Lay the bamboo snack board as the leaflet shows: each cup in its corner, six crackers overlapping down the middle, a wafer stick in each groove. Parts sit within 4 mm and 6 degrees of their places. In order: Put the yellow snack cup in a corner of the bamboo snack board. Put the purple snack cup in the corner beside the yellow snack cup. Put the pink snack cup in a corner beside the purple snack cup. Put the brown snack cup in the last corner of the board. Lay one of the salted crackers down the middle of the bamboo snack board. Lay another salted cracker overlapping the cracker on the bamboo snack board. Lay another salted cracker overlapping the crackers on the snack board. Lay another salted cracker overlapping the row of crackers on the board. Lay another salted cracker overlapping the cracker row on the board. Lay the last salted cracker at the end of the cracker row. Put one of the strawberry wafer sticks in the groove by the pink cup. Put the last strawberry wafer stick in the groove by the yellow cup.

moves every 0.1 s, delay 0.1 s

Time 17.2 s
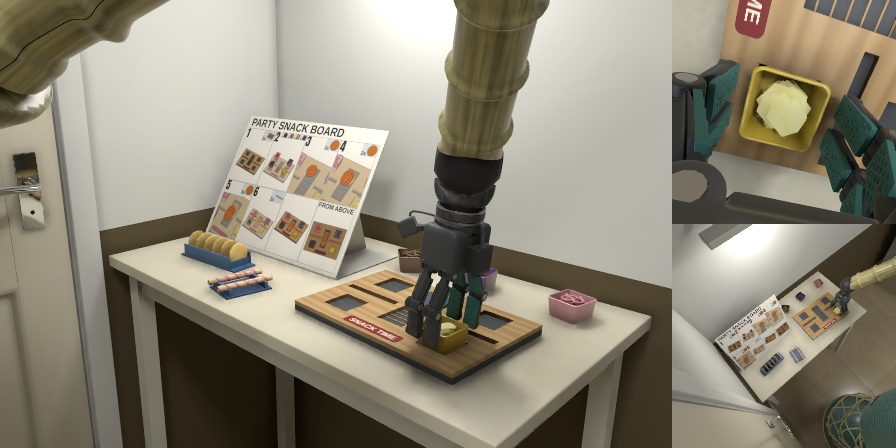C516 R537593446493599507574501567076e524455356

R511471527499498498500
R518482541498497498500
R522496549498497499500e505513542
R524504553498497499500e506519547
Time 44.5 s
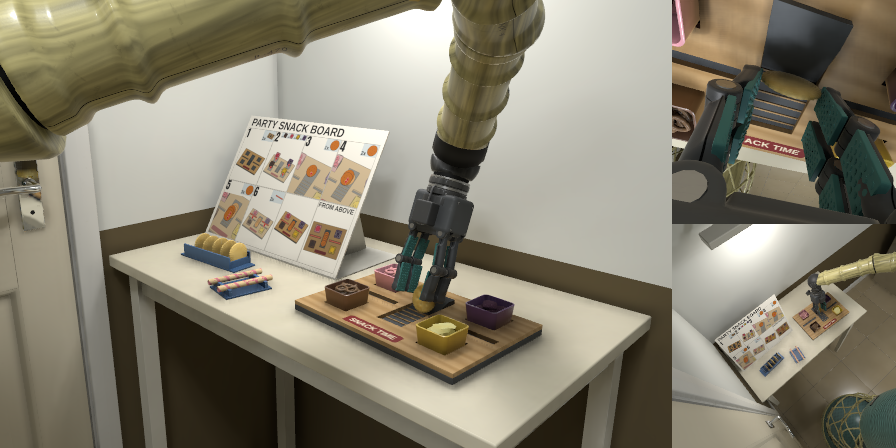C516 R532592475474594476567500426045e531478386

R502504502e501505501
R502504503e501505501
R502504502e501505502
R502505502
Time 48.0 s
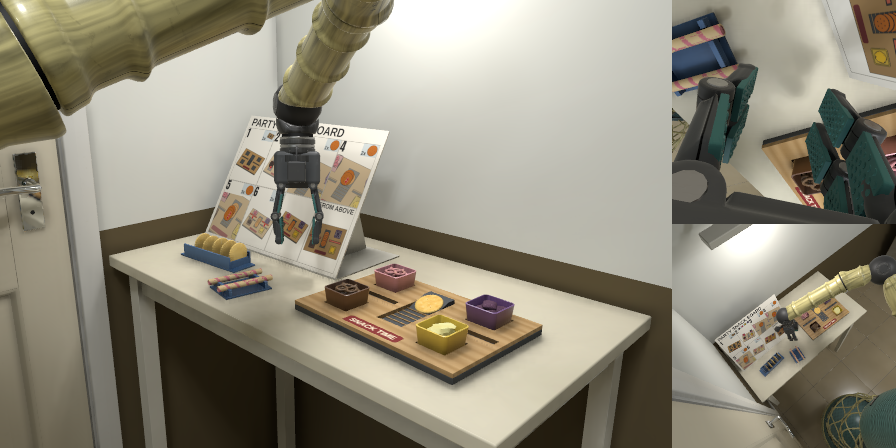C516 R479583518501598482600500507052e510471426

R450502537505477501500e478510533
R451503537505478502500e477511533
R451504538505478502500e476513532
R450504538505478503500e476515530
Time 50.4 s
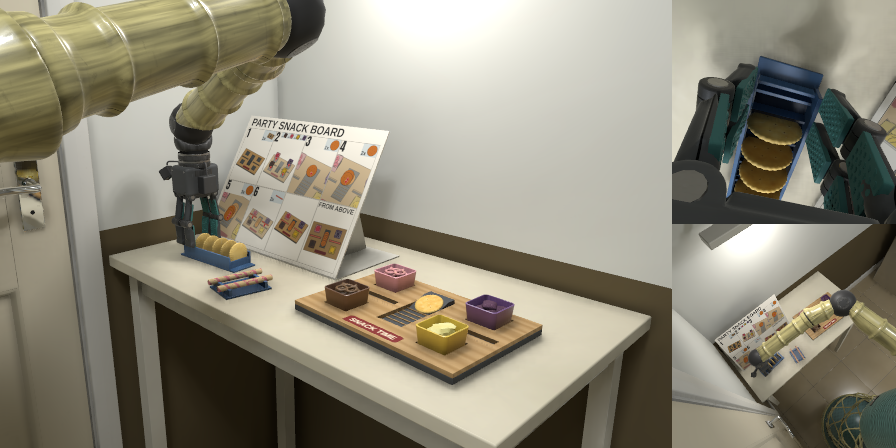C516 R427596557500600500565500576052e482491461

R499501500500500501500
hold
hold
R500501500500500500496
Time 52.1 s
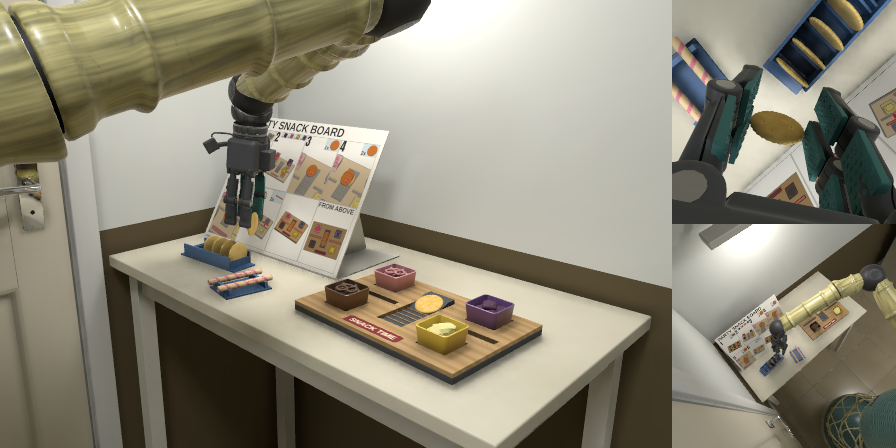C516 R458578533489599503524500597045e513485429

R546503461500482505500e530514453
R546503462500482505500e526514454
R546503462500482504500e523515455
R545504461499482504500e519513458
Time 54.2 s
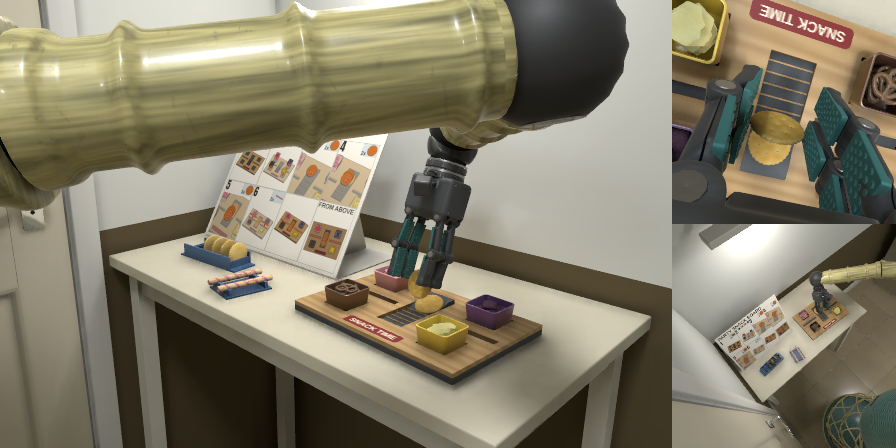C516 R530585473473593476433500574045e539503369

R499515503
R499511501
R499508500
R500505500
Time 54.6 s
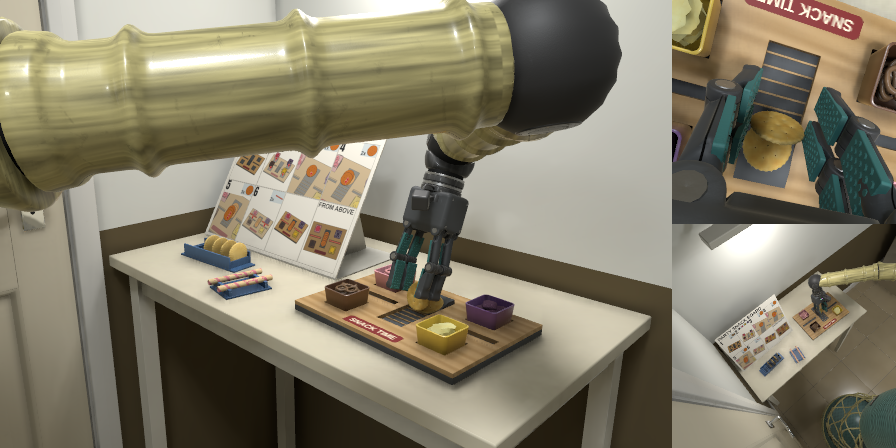C516 R530591474474593476433501574045e539505372

R501503501
R501502502
R502502502
R502503503
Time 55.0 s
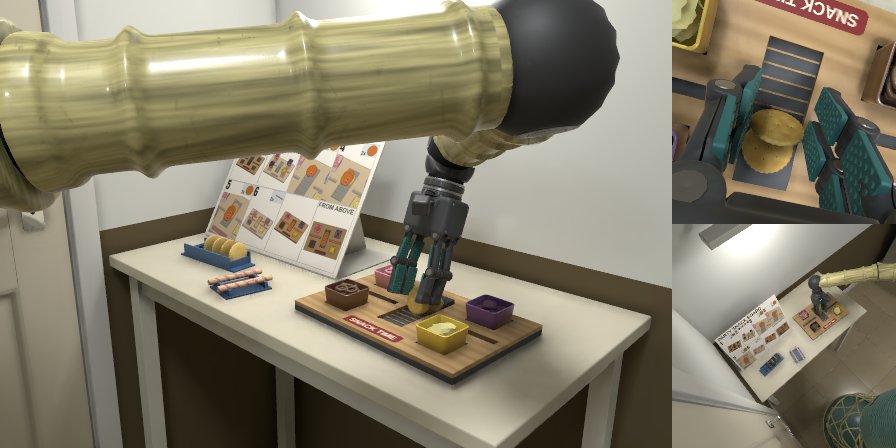C516 R530592475474594476433501574045e539505372

R503504503
R502505502
R501505502e500505500
R500505501500500500500e500505501
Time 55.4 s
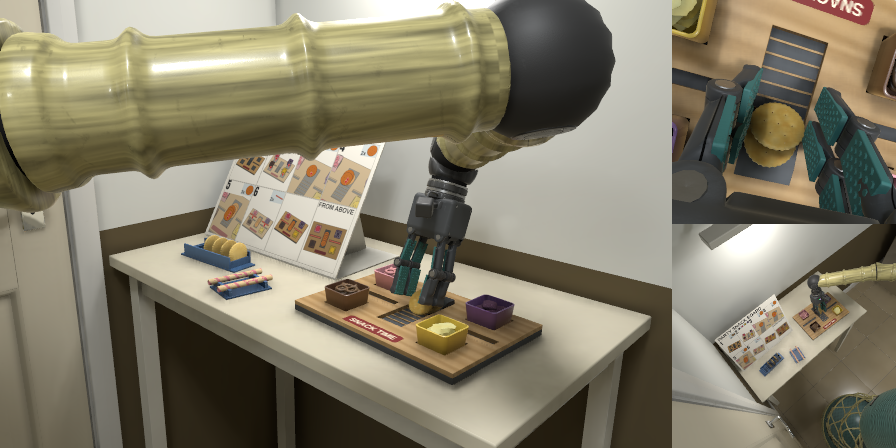C516 R532593476474594476433500574045e539506374

R500503501e500503500
R500501500500500500500
hold
hold
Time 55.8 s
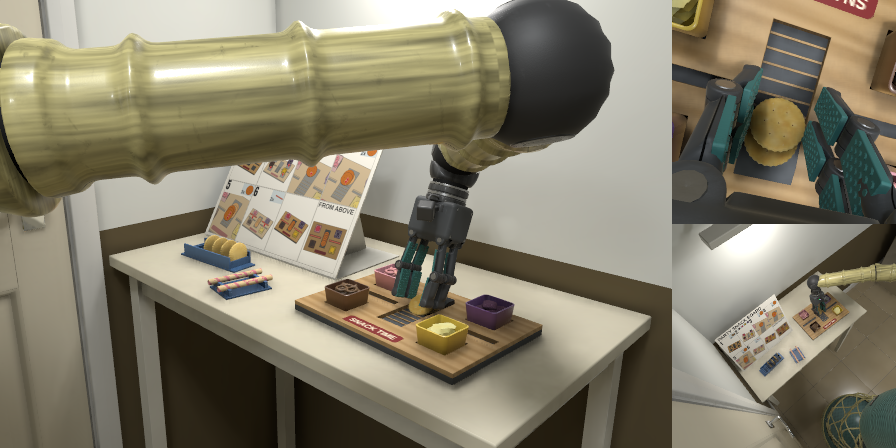C516 R532595476474594476433500574045e539507374

R499500500500500500510
R499500500500500500507
R499500500
hold
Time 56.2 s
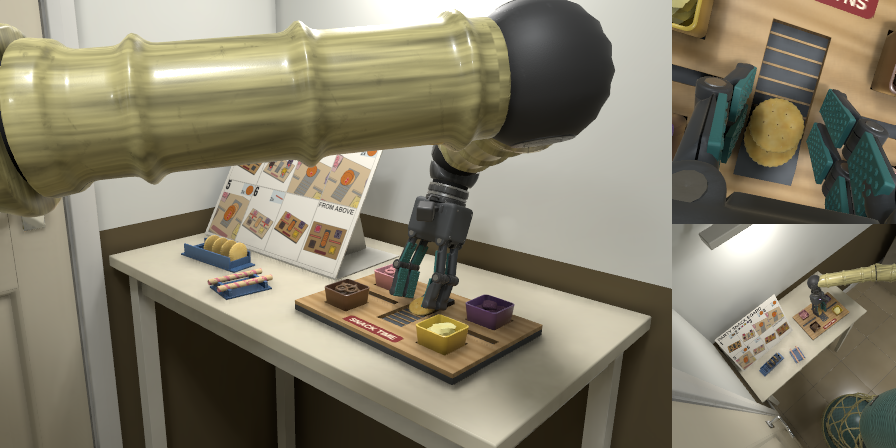C516 R532595476474594477433500574055e539507374

R499493501
R499481501500502500500
R490473508501506499500
R474473520502512497500e498487506
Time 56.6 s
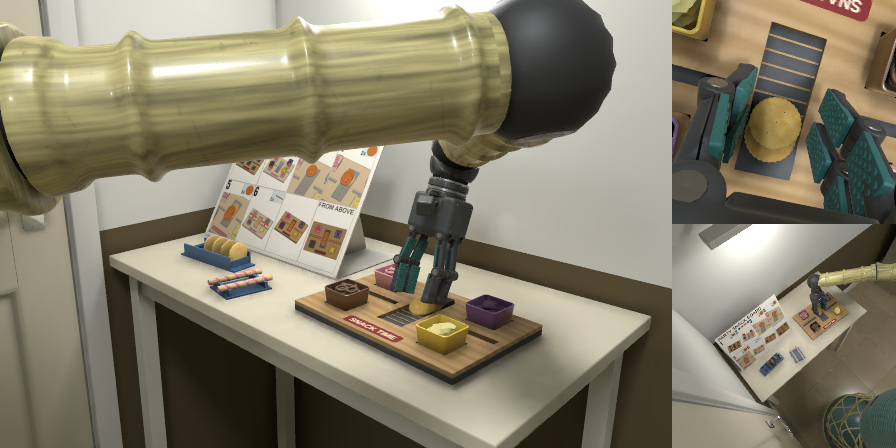C516 R532591476474594477434500575052e539506373

R461480530502517496500e497489514
R455489536502519496500e496492520
R454495537502519496500e495493524
R453499537502519496500e493492529
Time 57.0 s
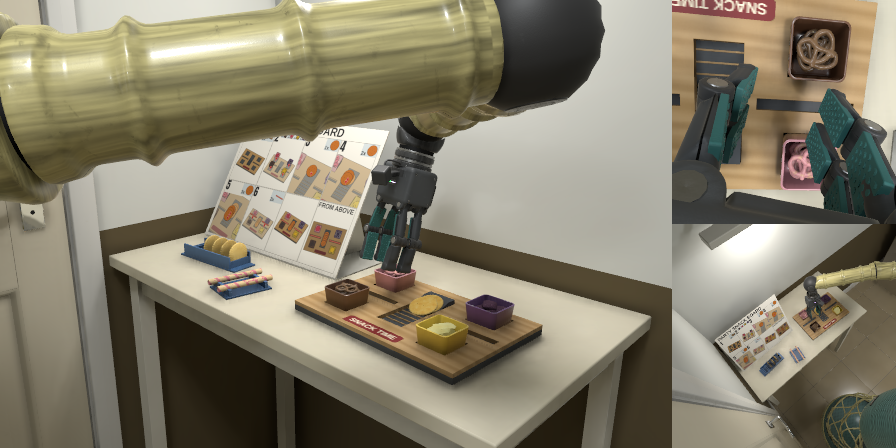C516 R517583488475596486453501588052e538500378

R453500537502520496500e492492530
R453501537501520496500e490492534
R453501538501519496500e487490538
R452502538501519495500e484489541
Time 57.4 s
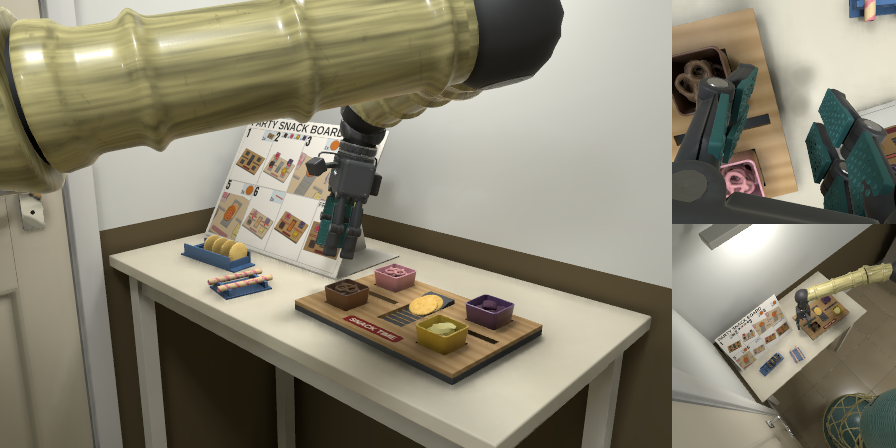C516 R496582504479598495481501598052e534496392

R453501537501519495500e482490542
R453501537500519495500e478488545
R453503537500520495500e474488548
R452503538500520496500e471489548
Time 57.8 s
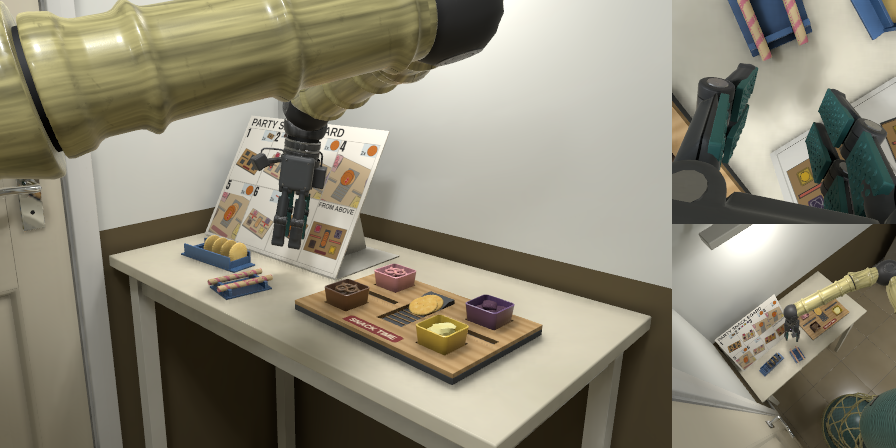C516 R475583520486599500510501599052e525491412

R452503537499519496500e467490549
R453502537499519495500e463491549
R453502537499519495500e460492548
R453503536498519496500e457494547
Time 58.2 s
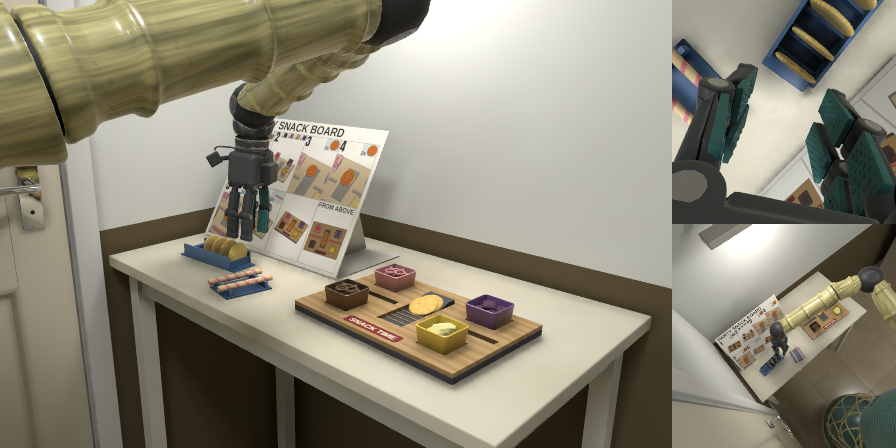C516 R454585536493600502540501592052e510487434

R458504532498517497500e459498542
R464503527499514497500e464500534
R476501518499510498500e475500522
R490500508e489500509
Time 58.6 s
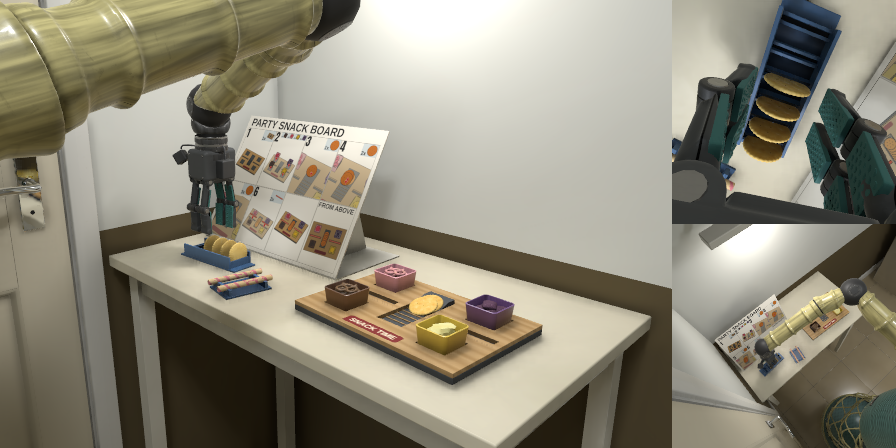C516 R435586550499600500562501579052e492486452

Re499501501
R501500499501500500500
hold
hold
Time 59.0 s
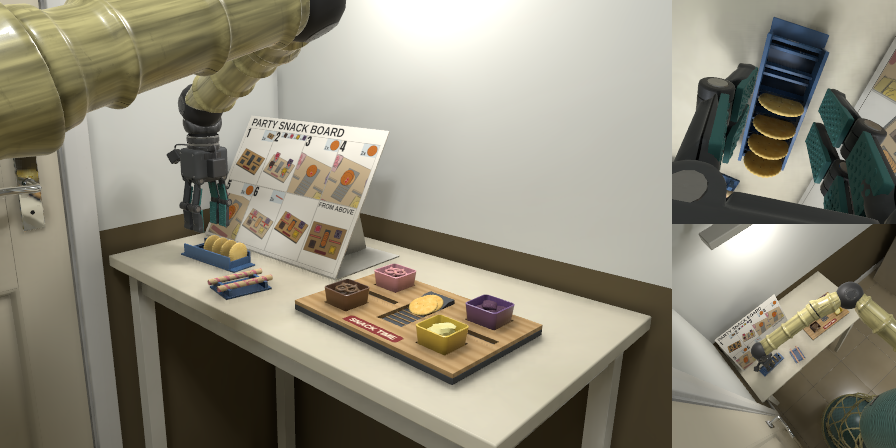C516 R433587552500600500565500576052e489486454

R498509502
R497517503
R497518503
R499513501
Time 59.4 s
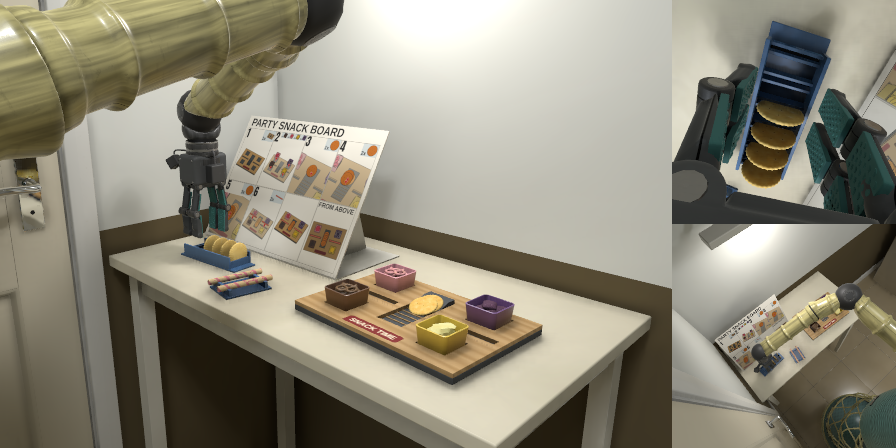C516 R432590553500600500565500576052e488488456

R500510499e501508502
R501508499
R501505500
R500501501500500500489
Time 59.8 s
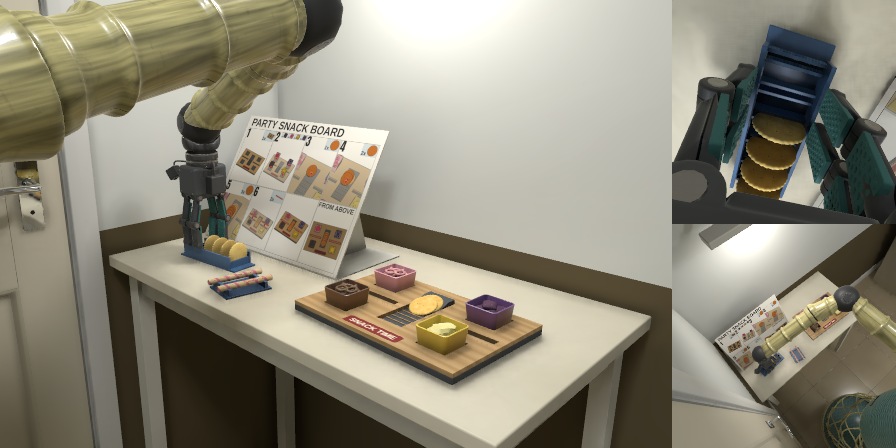C516 R432595553500600500565500576052e488491457

R499500500
hold
R500501500
R500499500
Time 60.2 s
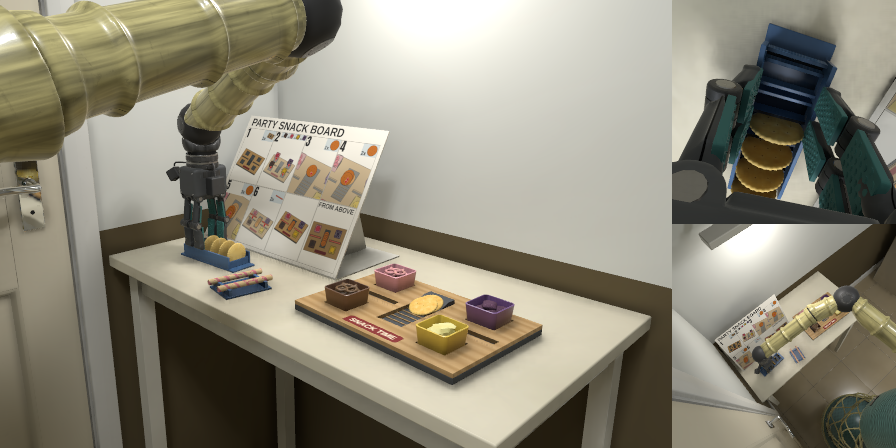C516 R432595553500600500565500576045e488491457

R500489500
R502477498
R512470489e511481485
R524471479e522482475
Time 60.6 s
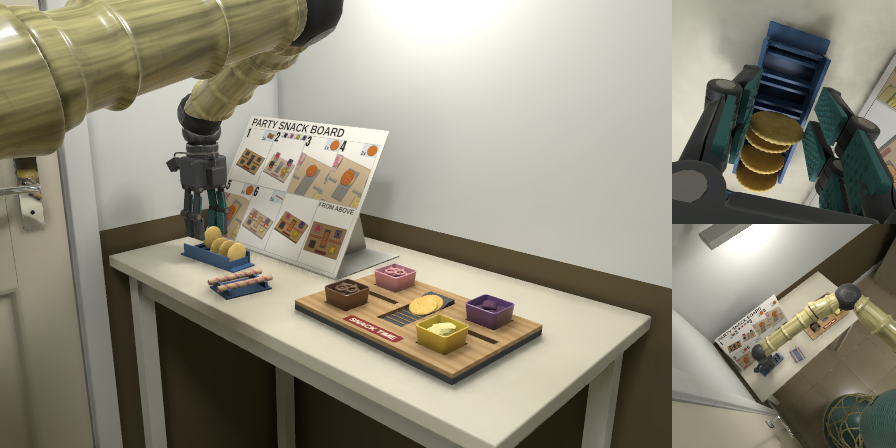C516 R433589552500600500565500576045e488488456

R537478470e531484466
R544486464e535487460
R546492461e535490457
R546496460e533493457
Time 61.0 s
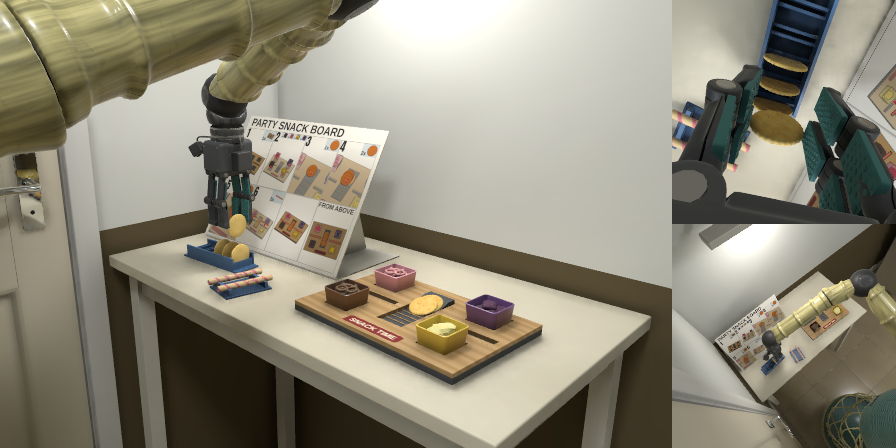C516 R450581539500600501565500576045e501480441

R548498460499499500500e532495455
R548499459500497500500e531498453
R547500460501487502500e533506448
R547500460502476505500e535514442
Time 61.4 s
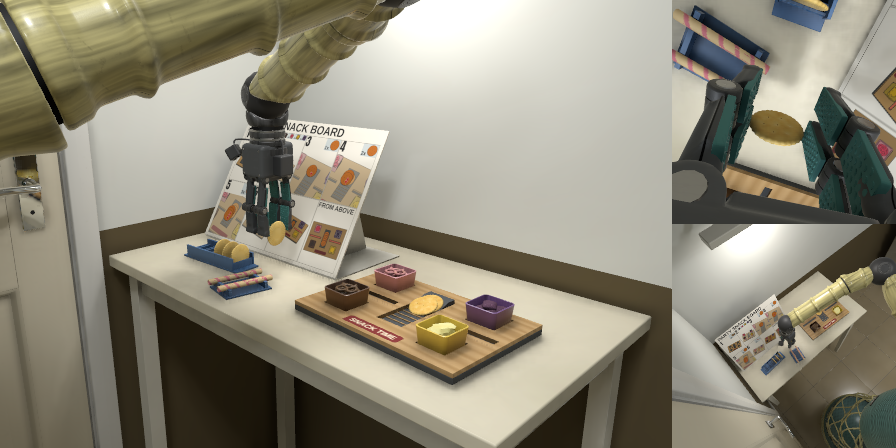C516 R471579521499600502561499579045e516478421

R547501460503470507500e533519440
R546500461503467507500e529523441
R546501460502466508500e524526446
R546502460501466508500e519524450
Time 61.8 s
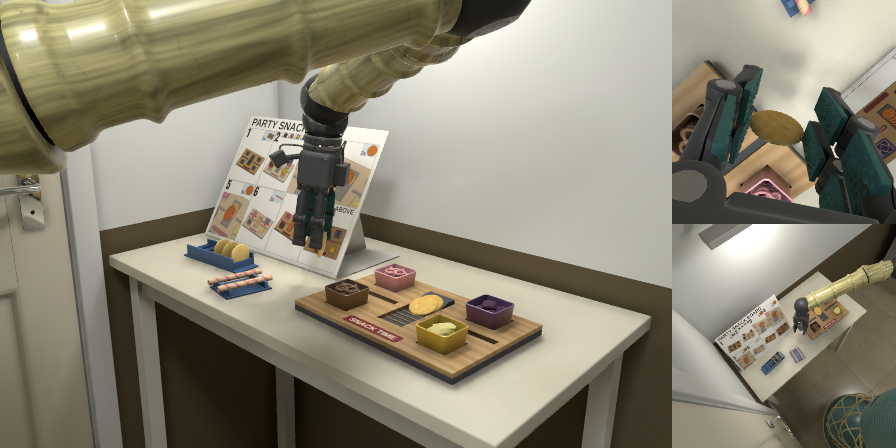C516 R492579504488599503518500598045e530486395

R546503461500467508500e514523459
R546504460498466508500e510520467
R545506460497466508500e507517474
R543507460496467508500e504512482
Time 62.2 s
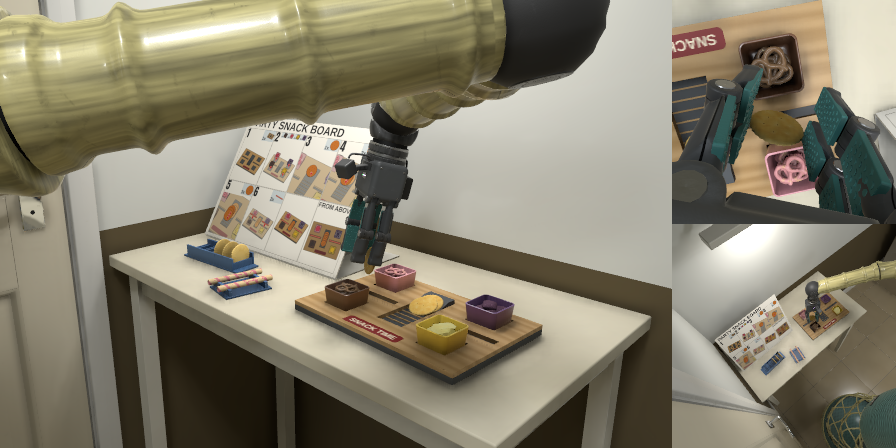C516 R513581486476597492467499594045e537496375

R535508464496471506500e503510487
R526507472496477504500
R514504485497487502500
R504502496
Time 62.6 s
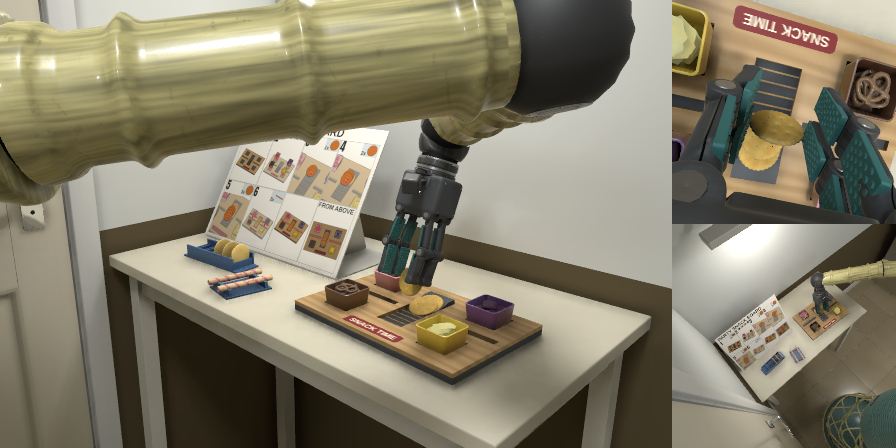C516 R527584472473594478434499575045e539501368

hold
R499499501500500499500
R499501501
R499508501
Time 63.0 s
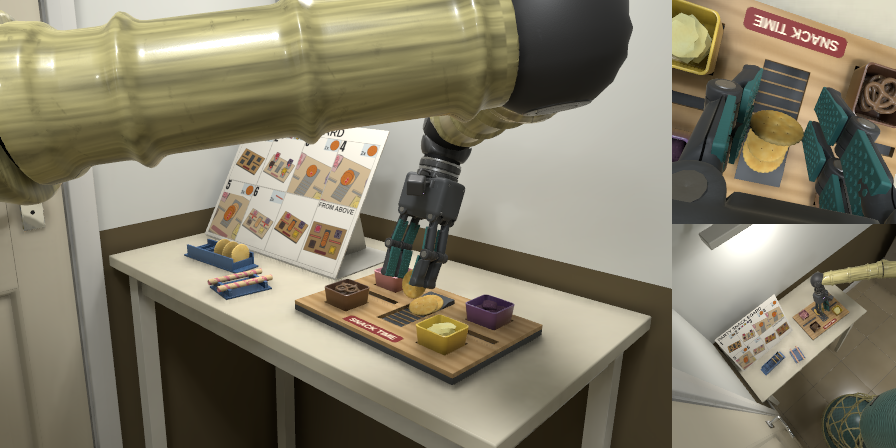C516 R528584472474594476433500574045e539501368

R499515502500500499500
R499516501
R499512501
R499508500
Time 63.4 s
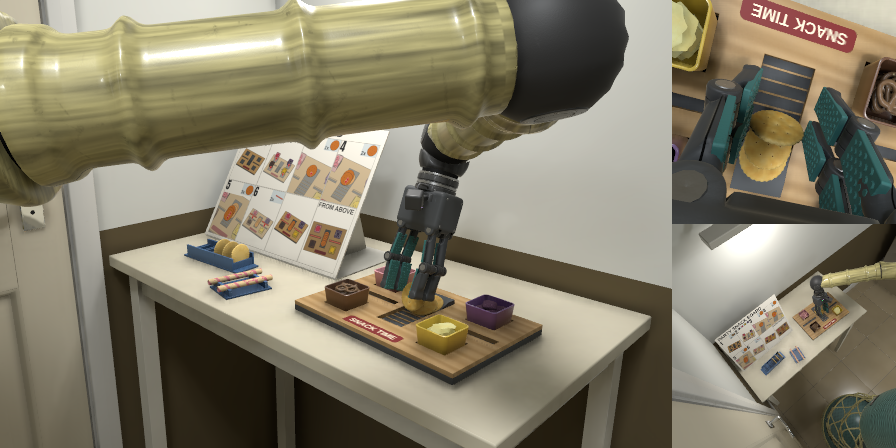C516 R528590472474594476433500574045e539502370

R500505500
R501503501
R501502502
R501502502e500504501
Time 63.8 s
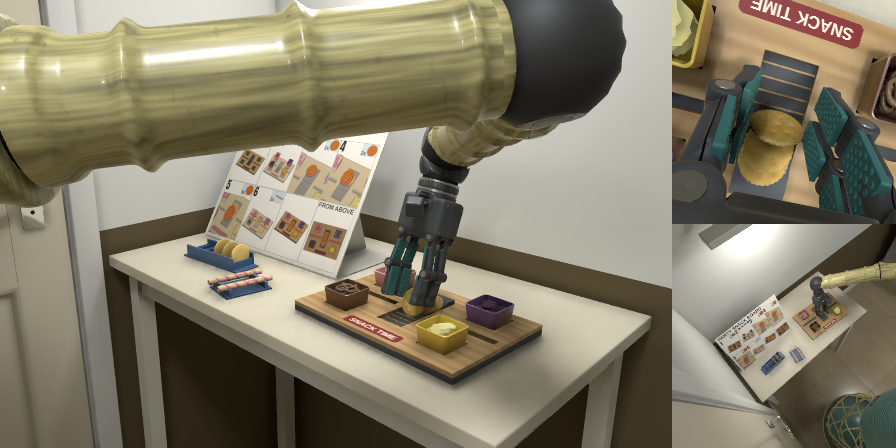C516 R528592473474594477433500574045e539503370

R502503502e500504501
R502504502e500503503
R502504502e500502503
R502505502e500503502
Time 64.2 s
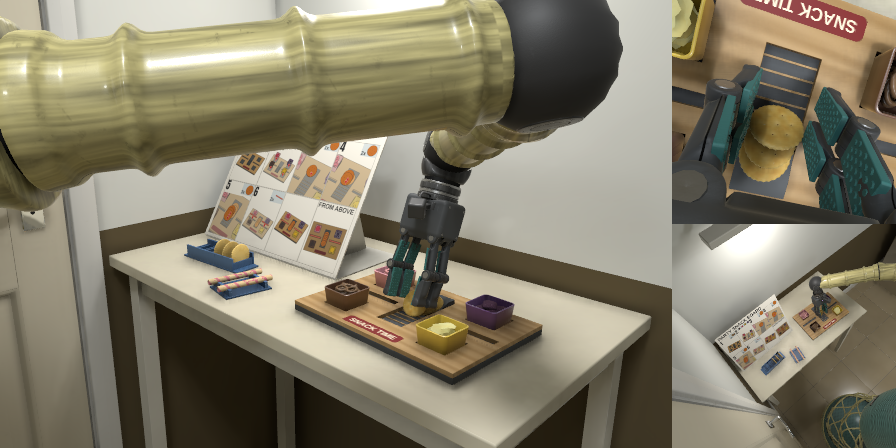C516 R529593474475594477433500574045e539504371

R501505502e500503502
Re500502501
hold
hold
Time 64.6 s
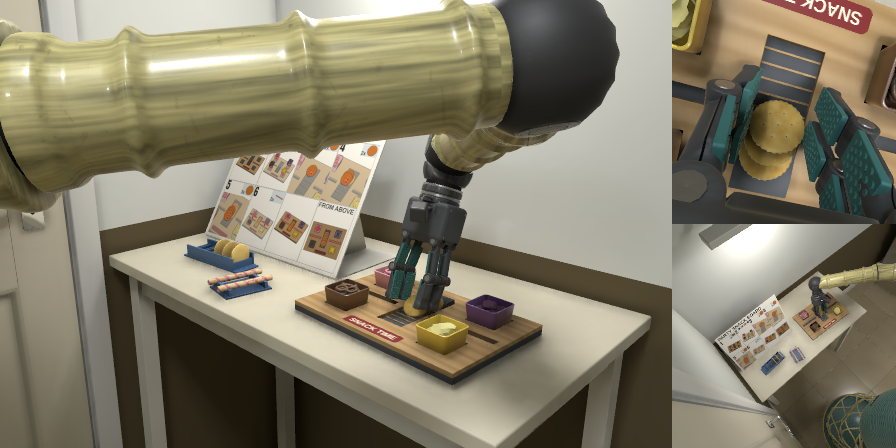C516 R530595474475594477433500574045e539505372

hold
R500500500500500500510
R500500500500500500507
hold
hold
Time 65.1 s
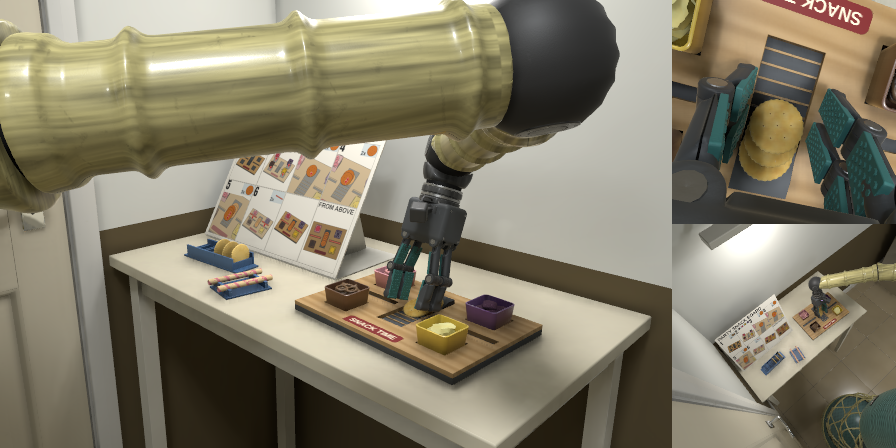C516 R530595474474594477433500574053e539505372

R499497500
R499486501500501500500
R495475504500504499500
R481472516501511498500e498487501
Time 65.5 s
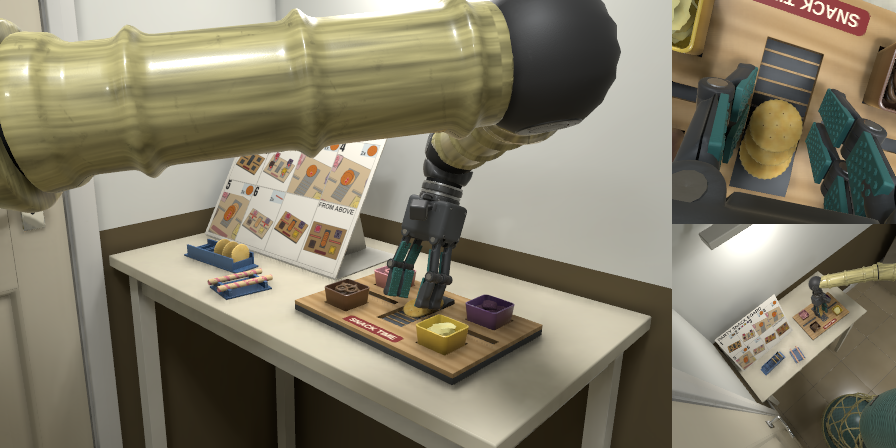C516 R530592474474594477433500574052e539504372

R465476529503517496500e497488511
R456486537502520496500e496490519
R452493540502521496500e495492526
R451498541502522495500e493491530
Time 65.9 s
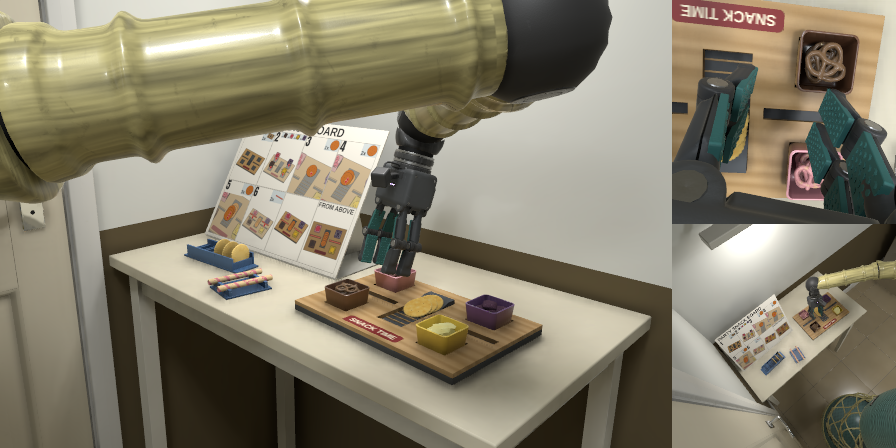C516 R516583485475596485452501588052e538498376

R452500541502522495500e491489533
R452501541502521495500e489489536
R451501541501521495500e486489541
R451502540501522495500e482487545
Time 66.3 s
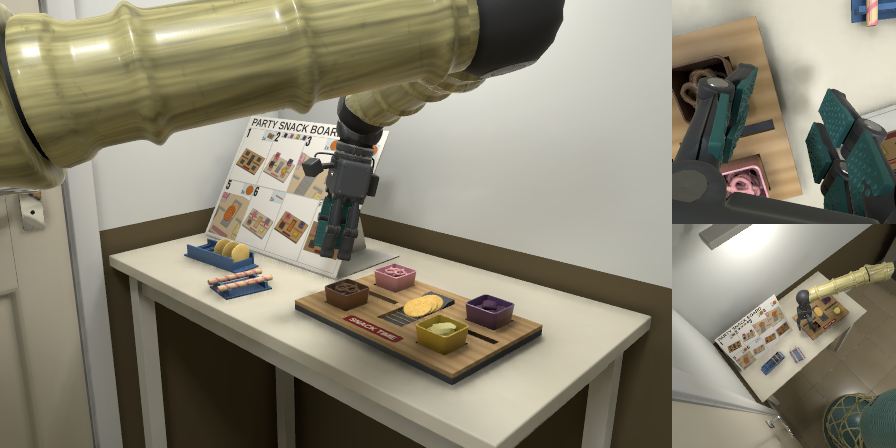C516 R495582502479598496483501599052e533494392

R451502541501522495500e479487547
R451502541500522495500e474486551
R453503540499521495500e470486552
R452504540499521495500e466488553
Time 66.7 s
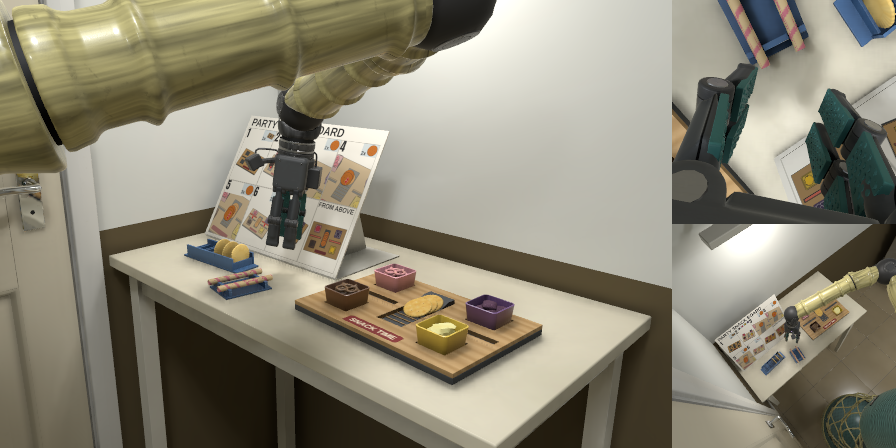C516 R473583520487599501517501599052e524488413

R452504540499521495500e463490552
R452503539499521495500e459492552
R453503538498521495500e456494550
R459503533498518496500e459497543
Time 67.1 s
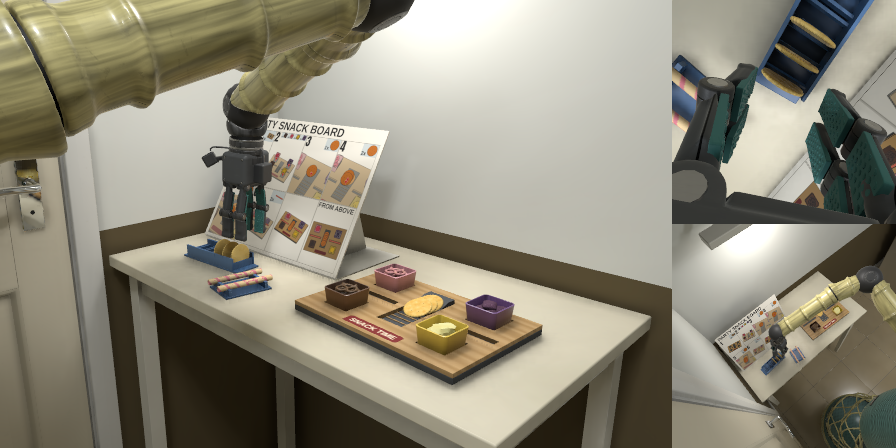C516 R452585537495600502548501588052e507483436

R468503526499514497500e467499532
R483501514500507499500
R495500504500502500500
hold
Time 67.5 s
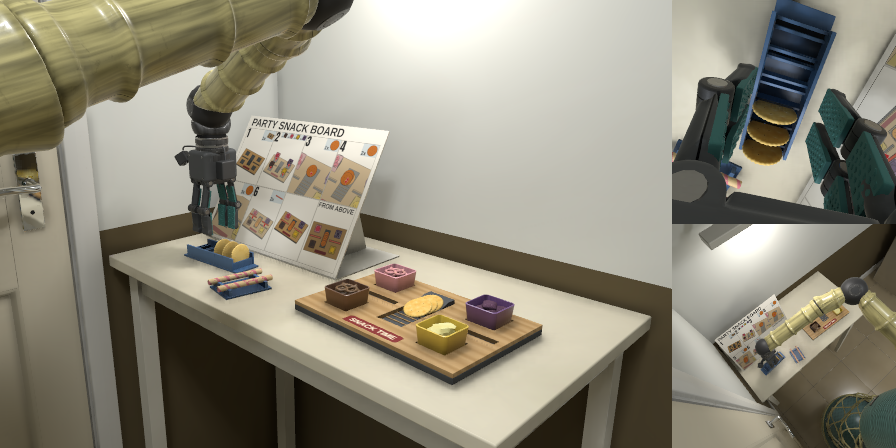C516 R438587548500600500565500576052e492483451

hold
R501508498
R503517496501500499500
R503518497
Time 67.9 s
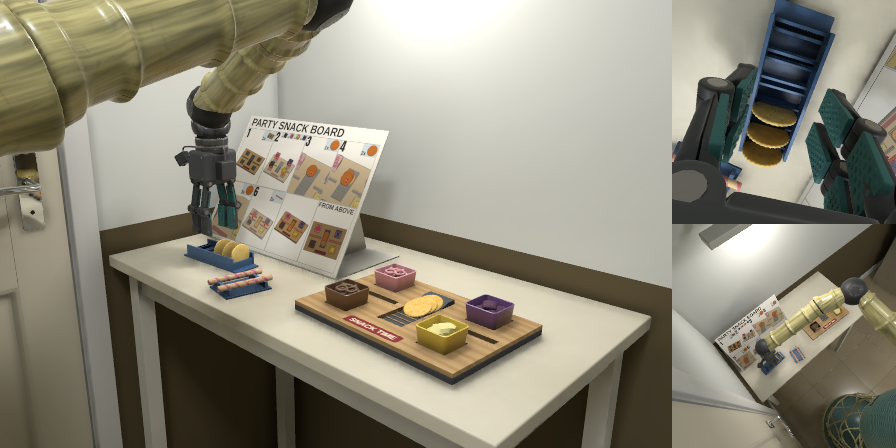C516 R438588548500600500565500576052e492483451

R501514499
R499511500
R499508500e502508501
R500504500e502506500
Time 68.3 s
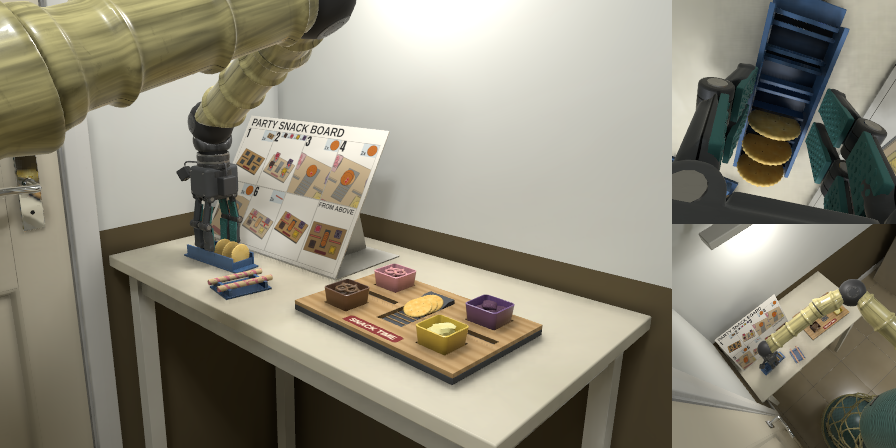C516 R439595547500600501565499576052e492486452

R500501499500500500489
hold
R500501500
hold
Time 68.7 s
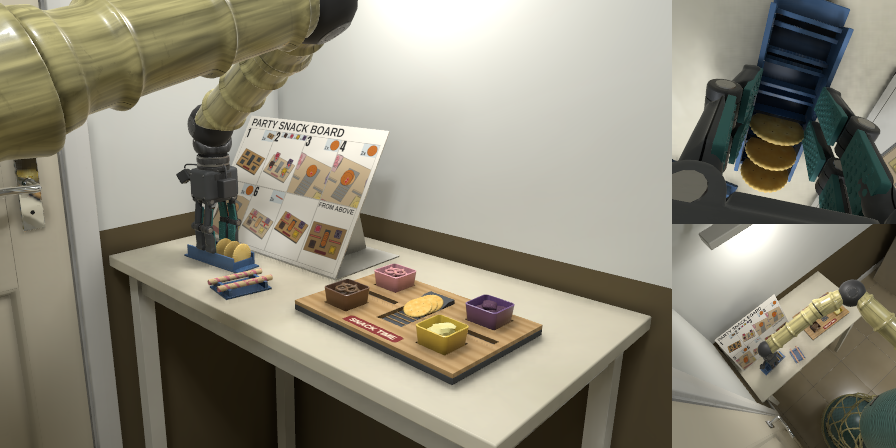C516 R439595547501600500565499576045e493487452

R500499500
R500488500
R502475499
R512468489e512482482
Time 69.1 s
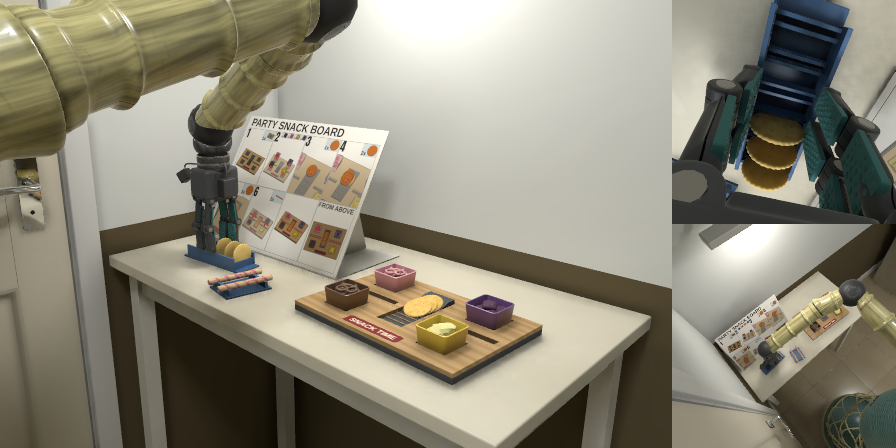C516 R439594547501600501565499576045e493486451

R525469477e523482471
R538477467e530483462
R546485461499499501500e534486455
R547492458500495502500e536494451
